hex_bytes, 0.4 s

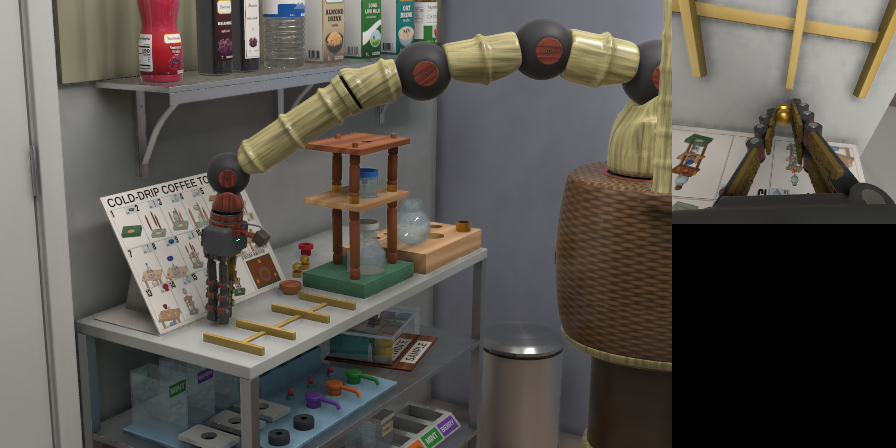R -227 633 1873, -8 100 4, -41 1 -91, 21. Base. Camera 657, 0 24 97, 100 0 0

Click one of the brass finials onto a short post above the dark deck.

8027AC666800800800E77800800800
